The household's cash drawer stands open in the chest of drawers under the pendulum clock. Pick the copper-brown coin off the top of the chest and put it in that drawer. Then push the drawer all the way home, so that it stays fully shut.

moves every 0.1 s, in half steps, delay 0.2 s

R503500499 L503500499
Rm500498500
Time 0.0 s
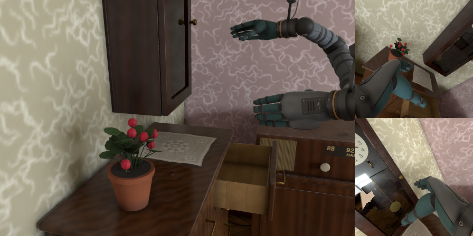C519 R557518544405531492485479597096t515488623i521606624m504606625r487607622l472604602e655532563 L563551431492532594600497509096t515512623i521394624m504394625r487393622l472396602e627582354

Ri498500500m500481499r500489501l500498501
Ri496500500m500456485r500458494l502476507
Ri495500500m502445462r502437467l506446496
R503498499m502458456r503449447l507439468
Ri498500500m502482469r502476456l505461455
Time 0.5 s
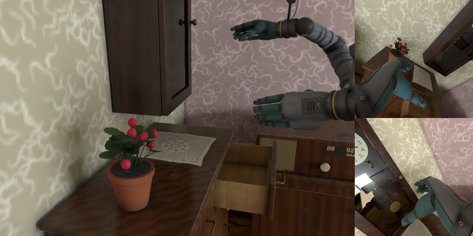C519 R557518544405531492485479597086t515488623i518605624m504573618r487578620l473590608e655532563 L563551431492532594600497509096t515512623i521394624m504394625r487393622l472396602e627582354

Rr501496479l501489465
Rm500499494l500501483
Ri500499500m500500495r500501495
R504510502501498498500t500506501i500494501r500501496l501500497
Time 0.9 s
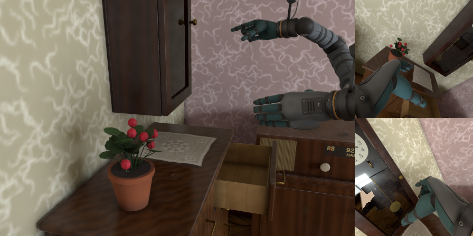C519 R557518544405531492485479597072t515488623i516605624m506544578r490539570l478539563e655532563 L563551431492532594600497509096t515512623i521394624m504394625r487393622l472396602e627582353

R504526502502496495500t500511501i500489501
R504552506504492491500t500512501i500486498
R505578509504490486500t500511499i499486492
R503580508505488485500t500511494i500486485
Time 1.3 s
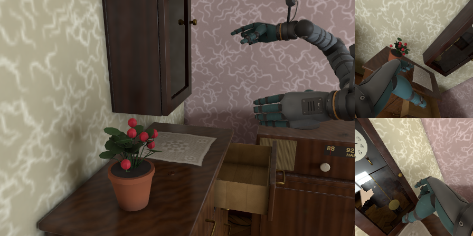C519 R557524545407535489481478596056t515498624i516593625m506544574r490540566l479539560e655537565 L563551430492532594600497509096t515512623i521394624m504394625r487393622l472396602e627582353

R503562503505490489500t500513485i501488485
R503550503504494491500t500511484i501490491
R504544502504494491500t501508488i501497497
R502552501505492489500i500497500e428632498
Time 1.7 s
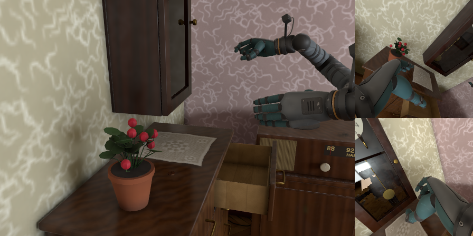C519 R557538546411543484473478594033t516512615i516577609m506544574r490540566l479539560e653550570 L563551431492532594600497509096t515512623i521394624m504394625r487393622l472396602e627582353

R501570503504488486500t500503498i500497499e435648484
R501590507504488482500t500504500i500499500e469628473
R500596504506488481500t500505499i501496498m500500499r500500499l500500499e499598473
R492596494508486482500t500502500i500499500m501500500
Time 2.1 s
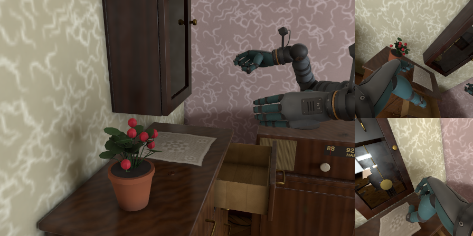C519 R557552546417552479463478590025t516518606i517573608m506544574r490540566l479539560e640577569 L563551431492532594600497509096t515512623i521394624m504394625r487393622l472396602e627582354

R481594483507484479500i500497499
R471588472507484479500t501505499i501494499m500500498r500500498l500500498
R462582458507484479500t501500500i500500501m499500500r500500501l500500501e489496500
R455570449506484481500t501500500i499503501r500500501l500500501e468486499
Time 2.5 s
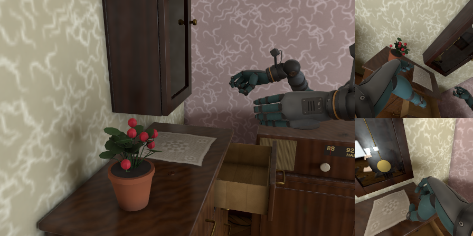C519 R555574544429565473450480584021t516521606i517570607m507544574r490540566l479539559e642593565 L563551431492532594600497509096t515512623i521394624m504394625r487393622l472396602e627582353

R449556444506486483500t500498501i499504501e445490490
R446544440505488485500m500500501e428506474
R442534434506490487500e415520455
R438528428506490487500e410522442
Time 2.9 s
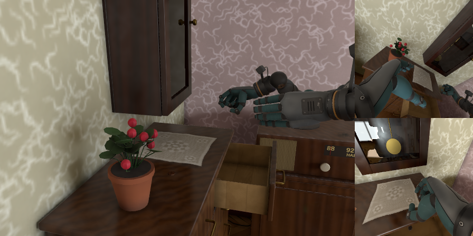C519 R544589533442576470439484577020t517522606i517571608m506544574r490540566l479539560e636592564 L563551431492532594600497510096t515512623i521394624m504394625r487393622l472396602e627582353

R435526425506490487500e413516434
R436524423506490487500e420508431
R436524423504488486500
R435524425503488488500e435482440
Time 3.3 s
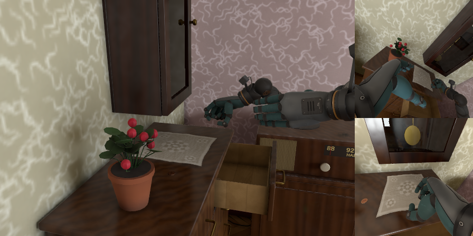C519 R530596517453583469431488571020t517522607i517571608m506544574r490540566l479539560e617596552 L563551430492532594600497509096t515512623i521394624m504394625r487393622l472396602e627582353

R435526425503490488500e440462449
R436526427503492488500e443452448
R436526427503490488500e445452438
R436526429503490488500e448456421
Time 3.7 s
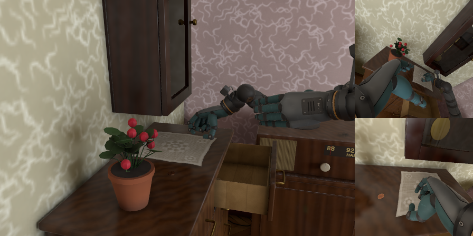C519 R516603500465588468424493565020t517522607i517571608m506544574r490540566l479539560e602592538 L563551430492532594600497509096t515512623i521394624m504394625r487393622l472396602e627582353

R441524436503492488500e457460415
R449520442502492490500e466458416
R465514460501494494500e476468432
R479508477e488484453
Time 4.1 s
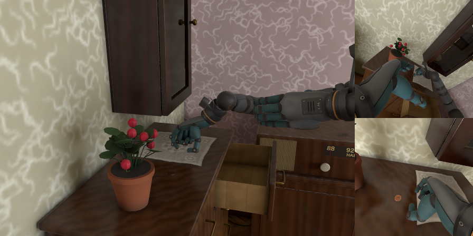C519 R502608484476592469419499559020t517522607i517571608m506544574r490540566l479539560e591582523 L563551430492532594600497509096t515512623i521394624m504394625r487393622l472396602e628581353

R493504490e497492479 L503498503
R500502500500500500500e499496488
hold
hold
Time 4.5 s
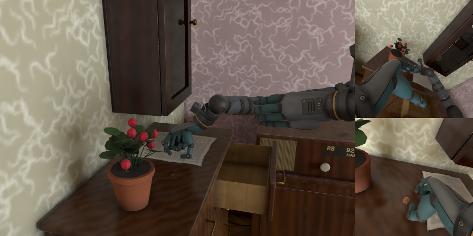C519 R498610479478593469418500557020t517522607i517571608m506544574r490540566l479539560e588577513 L563551430492532594600497509096t515512623i521394624m504394625r487393622l472396602e628582353

hold
hold
R505498502
R507498503
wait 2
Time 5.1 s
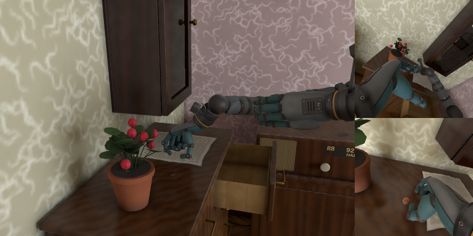C519 R498610479479593470418500557020t517522607i517571608m506544574r490540566l479539560e588577513 L563551430492532594600497509096t515512623i521394624m504394625r487393622l472396602e627582353

R504500502
hold
R501506498
R496522494e498500481
R491540487e497496472
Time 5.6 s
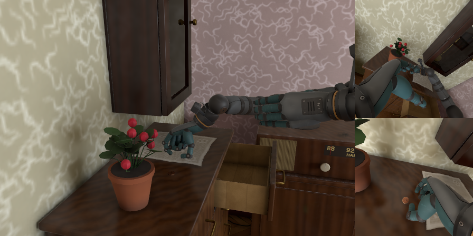C519 R498610480479593470418500557020t517522607i517571608m506544574r490540566l479539560e588577513 L563551430492532594600497509096t515512623i521394624m504394625r487393622l472396602e627582353

R487550485e497494463
R490546489499500502500
R495530496
R502516501
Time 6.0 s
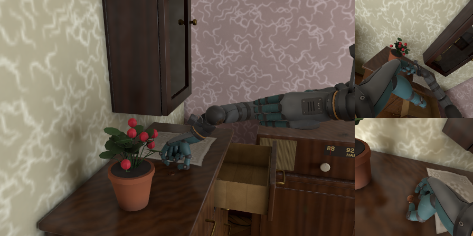C519 R495619477479593470418500557020t517522607i517571608m506544574r490540566l479539560e587577509 L563551430492532594600497509096t515512623i521394624m504394625r487393622l472396602e627582353

hold
R505500502
hold
hold
R505504502
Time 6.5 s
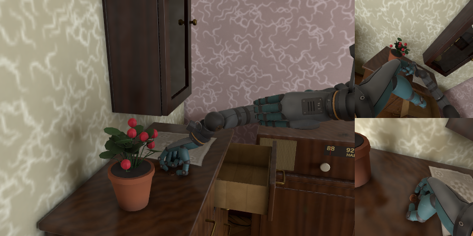C519 R494623476478593469418500557020t517522607i517571608m506544574r490540566l479539560e587578506 L563551430492532594600497509096t515512623i521394624m504394625r487393622l472396602e627582353

R505508502
hold
hold
hold
R503504503t499500500
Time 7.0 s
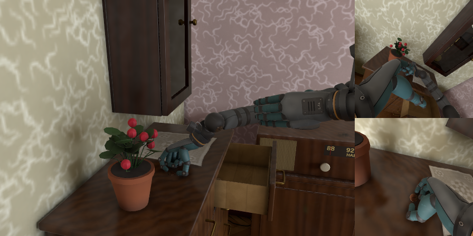C519 R494623476478593469418500557020t517522606i517571608m506544574r490540566l479539560e587578506 L563551430492532594600497509096t515512623i521394624m504394625r487393622l472396602e627582353

R503506503t499503500i500497500
Rt500505500i501495500
R505506502
Ri501495500
Ri500495500
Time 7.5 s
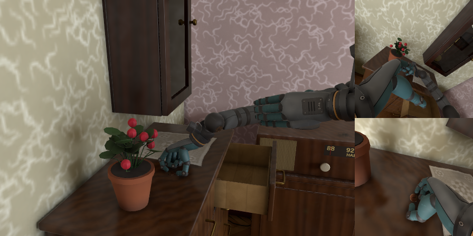C519 R494624476478593469418500557018t517523606i517569608m506544574r490540566l479539560e587578505 L563551430492532594600497509096t515512623i521394624m504394625r487393622l472396602e627582353

Rt500502500i500495500
Rt499503500i500495500
Rt500504500i501495500
Rt499501500i500499500
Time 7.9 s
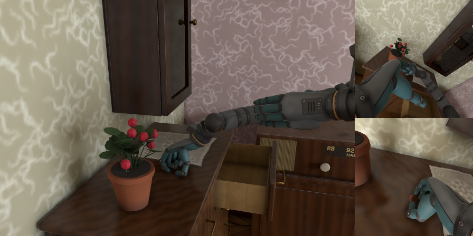C519 R494624476478593469418500557012t518527606i518563608m506544574r490540566l479539560e587578506 L563551430492532594600497509096t515512623i521394624m504394625r487393622l472396602e627582353

Rt499502499i500498498m500500499r500500499l500500499
Rt499503499i500496498m500500497r500500497l501500497
R505498504
R505488504t500503499i501495498m500500497r500500497
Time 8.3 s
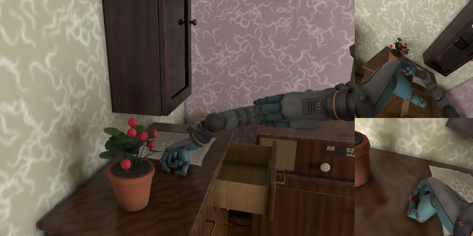C519 R494624476478593469418500557010t518528606i518562608m506544574r490540566l478539559e587578506 L563551430492532594600497509096t515512623i521394624m504394625r487393622l472396602e627582353

R503478503m500500497r500500497l500500498
R504472502t500501498i501496498m500500497l500500498
R506468501m500500497r500501498l500501498
R506468501t499501499
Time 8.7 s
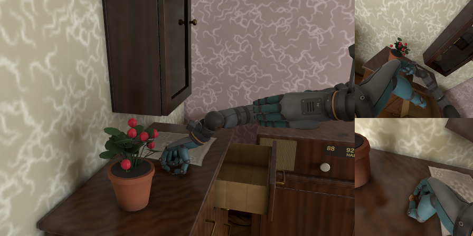C519 R494622476478593469418500557010t518529607i518563608m506544570r490540562l479539556e587577506 L562551430492532594600497509096t515512623i521394624m504394625r487393622l472396602e627582353

R505480502
hold
hold
R516498507500506500500
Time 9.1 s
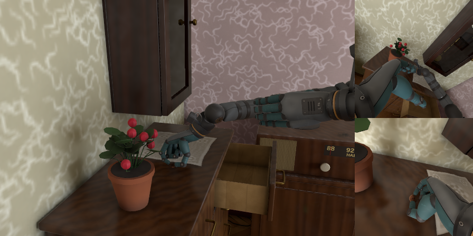C519 R494616476478593469418500557010t518528607i518563608m506544567r490541561l479540554e587575507 L563551430492532594600497509096t515512623i521394624m504394625r487393622l472396602e627582353

R534498518500514500500
R555498529501526498500
R573498538500534496500
R580498541500536496500
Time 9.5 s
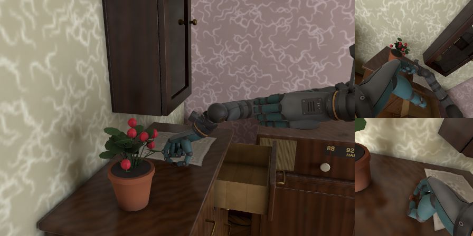C519 R499616479476593471423500563010t518528607i518563608m506544567r490541561l479540554e588577515 L563551430492532594600497509096t515512623i521394624m504394625r487393622l472396602e627582353

R580496541501538498500
R580496541502538496500t500502498r500501499e510498535
R581498539500538496500t500503498i500495498m500500499l500500499e508480535
R580498541500538496500m500501498r499501498e506466531
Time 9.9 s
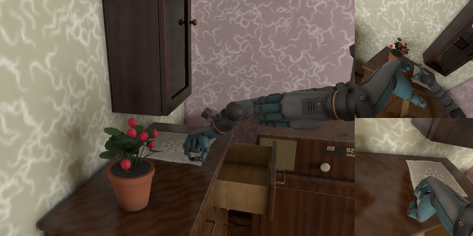C519 R513615486471593478440500580010t517528607i518563608m506544567r490541561l479540554e591579524 L563551430492532594600497509096t515512623i521394624m504394625r487393622l472396602e627582353

R580498541502540495500i501495498l500501498e504462524
R580496541502540495500r500501498e504460520
R578498540502538496500m500500499e506460520
R578506540500538496500e508462521
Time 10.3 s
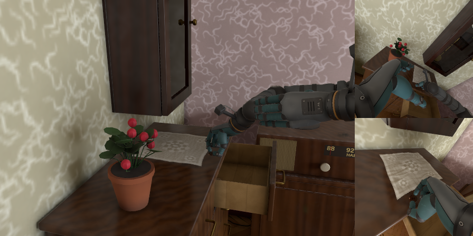C519 R531615495468594488466501594010t518529607i518563608m506544566r490542559l478541553e593573532 L563551430492532594600497509096t515512623i521394624m504394625r487393622l472396602e627582353

R576518541500538496500e508470517 Le500500500
R559548534502532496500e506484507
R539582524502522496500e498496495
R518600515499512497500e490506482
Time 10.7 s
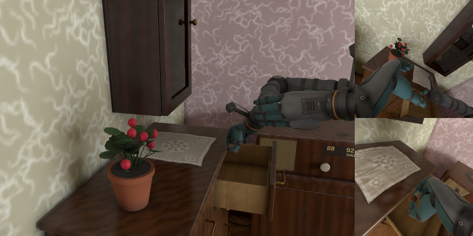C519 R547616504467594498494501600010t518529607i518563609m506544565r490542558l478541552e595565538 L563551430492532594600497509096t515512623i521394624m504394625r487393622l472396602e627582353

R501604507e488528477
R494608504e488550473
R494604504
R497590503500500500500
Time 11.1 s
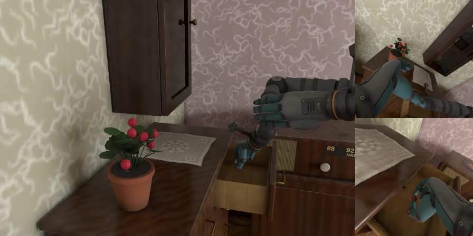C519 R552637508469595501505500600010t518529607i518563609m506544565r490542558l478541552e594567535 L563551430492532594600497509096t515512623i521394624m504394625r487393622l472396602e627581353

R497574501
R499550502e503538488
R499526502i500496498e501522492
R501510503t500501500i500499500e499510493
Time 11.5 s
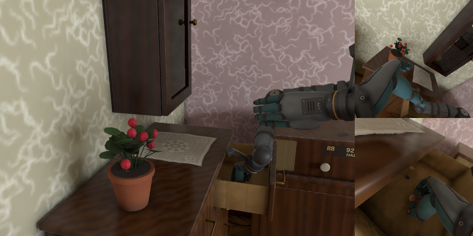C519 R550657508469595502505500600010t518529607i518563609m506544565r490542558l478541552e593578530 L563551430492532594600497509096t515512623i521394624m504394625r487393622l472396602e627581353

R502504501t500499500i500501500
R502502501t500498500i500501500
Rt500497500i500503500
Rt500497500i500504500
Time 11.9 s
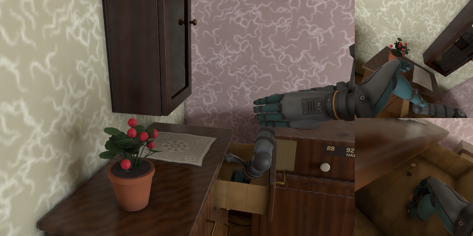C519 R550661508469595501505500600010t518529607i518563608m506544565r490542558l478541552e593581529 L563551430492532594600497509096t515512623i521394624m504394625r487393622l472396602e627581353

Rt499494501i499508500m500500501r500499501l500499501
Rt499493501i499508500m500499505r500500503l500500503
Rt498493501i498507500m500500506r500500504
R502500501t498494500i499505500m500500506r500499504l500499503
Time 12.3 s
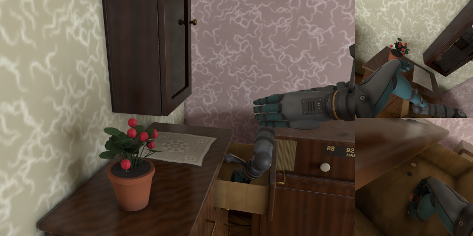C519 R550661508469595501505500600015t518526606i518567608m506544565r490542558l478541552e593581529 L563551430492532594600497509096t515512623i521394624m504394625r487393622l472396602e627582353

R503488499t496491499i498509499m500500505r499500503l500499502
R504472500t496484506i498515505
R506440501501502503500t499486513i499515514r500500502l500500502
R509410500t501486516i500514517
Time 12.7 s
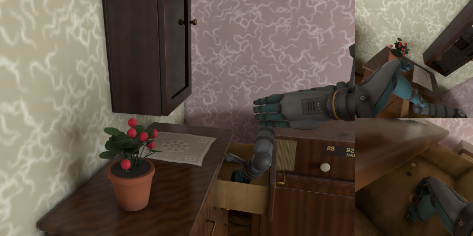C519 R550660508469595501505500600027t515517607i516576608m506544572r490541562l478540556e593581530 L563551430492532594600497509096t515512623i521394624m504394625r487393622l472396602e627582353

R512396497501502503500t502487511i501512511
R512394497500502504500t501486504i500508504r500499501l501500501
R525400494501502507500t501489500i500509499r500499501e502438510 Le497502501
R543410489503504512500t500493499e501424498
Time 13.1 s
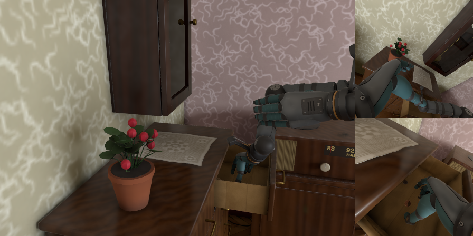C519 R552643508467594502506500600056t515499623i515597625m506544574r490541564l478540558e594572534 L563551430492532594600497509096t515512623i521394624m504394625r487393622l472396602e627582353

R570434481503508517500r500500501l500499501e497428479
R593462474504510520500r500500501e491440463
R603486472505512522500e482454439
R605496471504512524500e476464412
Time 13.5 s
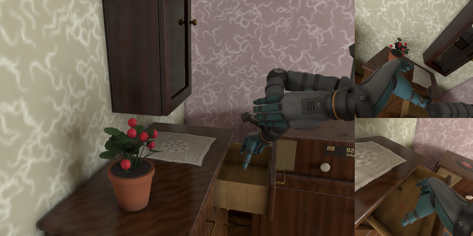C519 R561623505459591504509499600072t515488623i515605624m506544574r490540565l479540559e594556535 L563551430492532594600497509096t515512623i521394624m504394625r487393622l472396602e627581353

R606502474504512524500e476474388
R606506474504512524500e478504380
R586530480505514527500e480554383
R559562485504516530500e486598401
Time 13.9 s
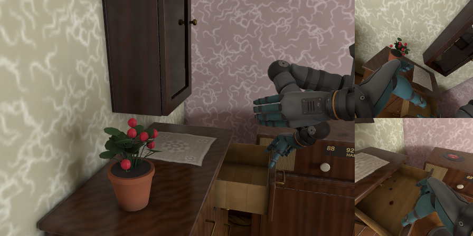C519 R583621499443582512517498598072t515487623i515606624m506544574r490540566l478539559e590548516 L563551430492532594600497509096t515512623i521394624m504394625r487393622l472396602e627581353

R523582493503514528500e494612440 Le497502503
R489584504503510523500e502598481
R466556513501506516500e501552513
R452524518
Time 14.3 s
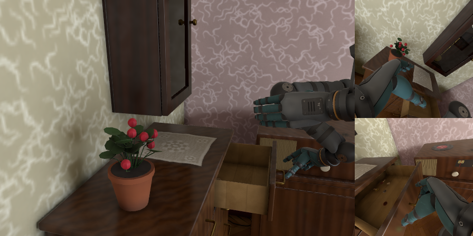C519 R595631496429567521528499596072t515487623i515606624m506544574r490540566l478539559e587565496 L563551430492532594600497509096t515512623i521394624m504394625r487393622l472396602e627582353

R435504523
R418500526
R405502529
R403502530t502502501i502500501e501482551
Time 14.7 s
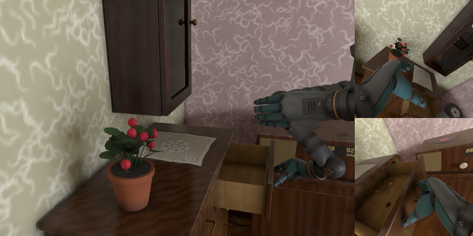C519 R585639499425562524531500595073t513487623i514606623m506544574r490540566l478539559e586570500 L563551430492532594600497509096t515512623i521394624m504394625r487393622l472396602e627582354

R405500531t502502501e504504563
R407500530t503502501i503499501e505504553
R412500530
R415500527t503502501i503498501
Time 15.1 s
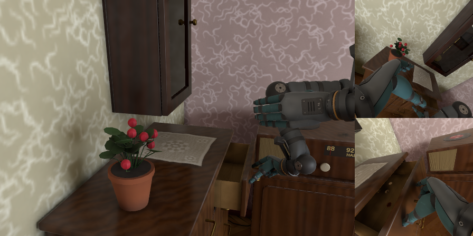C519 R565639505425562524531500595073t514487623i514607623m506544574r490540566l478539559e587566512 L563551430492532594600497509096t515512623i521394624m504394625r487393622l472396602e627582354

R430500523e501504512
R445498519t503502501e501510516
R463498514i502498501e504514511
R474500510
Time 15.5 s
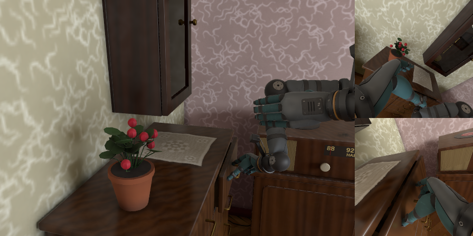C519 R547639511425562524531500595073t515487623i515606623m506544574r490540566l478539559e588566518 L563551430492532594600497509096t515512623i521394624m504394625r487393622l472396602e627582354

R480500506
R484500506t502503501
R489500504t503503501
R489500504i503498501
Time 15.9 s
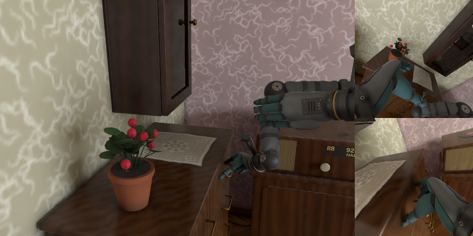C519 R542639513425562524531500595073t515487623i515606623m506544574r490540566l478539559e588567519 L563551430492532594600497509096t515512623i521394624m504394625r487393622l472396602e627582354

hold
Rt504504502
Ri504497501
Rt505504502i504496501
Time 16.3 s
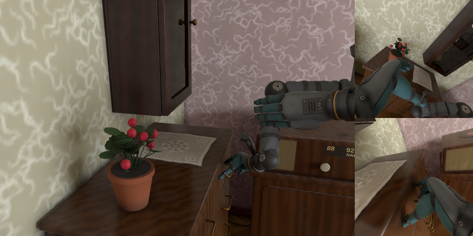C519 R542639513425562524531500595073t514487622i514606623m506544574r490540566l478539559e588566519 L563551430492532594600497509096t515512623i521394624m504394625r487393622l472396602e627582354

Ri504495502
Ri504494503
R489500504t505505502i504492503
Rt506505502i505491503
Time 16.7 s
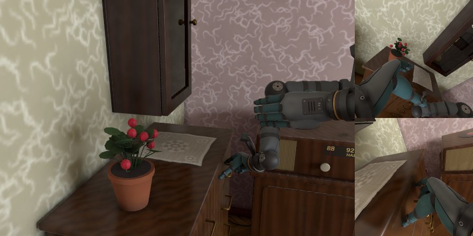C519 R542639513426562524531500595073t514487623i514606623m506544574r490540566l478539559e588567519 L563551430492532594600497509096t515512623i521394624m504394625r487393622l472396602e627582354

R495498502t506506502i505491503
R510492498i505490503
R529482489i504490503
R555474481i502493502
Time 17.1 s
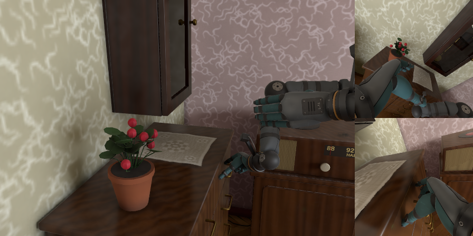C519 R543639513426562524531500595071t516487623i516604624m506544574r490540566l478539559e588567519 L563551430492532594600497509096t515512623i521394624m504394625r487393622l472396602e627582354

R569472479t498498499i498504499
R553478485t496496499i497509498
R530488492t496496499i497509497
R514496498i498505498
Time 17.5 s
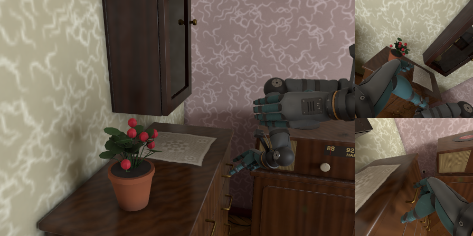C519 R553633509425562524530500595065t519491624i518598626m506544574r490540566l478539559e588564520 L563551430492532594600497509096t515512623i521394624m504394625r487393622l472396602e627582353

hold
hold
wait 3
R500500500
hold
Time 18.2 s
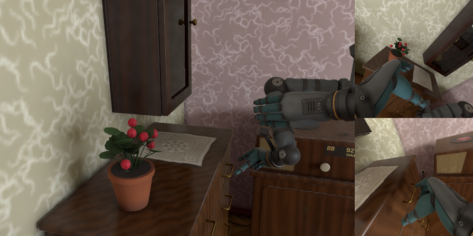C519 R556633508425562524530500595070t515488623i515602625m506544574r490540566l478539559e588563519 L563551430492532594600497509096t515512623i521394624m504394625r487393622l472396602e627582353

hold
R502500501
hold
hold
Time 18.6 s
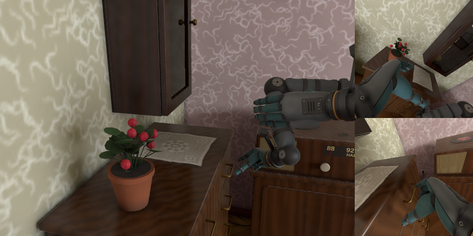C519 R556633508425562524530500595070t515488623i515602625m506544574r490540566l478539559e588563519 L563551430492532594600497509096t515512623i521394624m504394625r487393622l472396602e627582353

hold
hold
hold
hold
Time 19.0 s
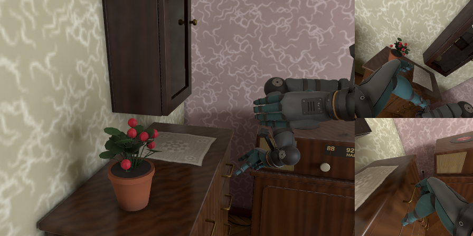C519 R556633508425562524530500595070t515488623i515602625m506544574r490540566l478539559e588563519 L563551430492532594600497509096t515512623i521394624m504394625r487393622l472396602e627582353

done
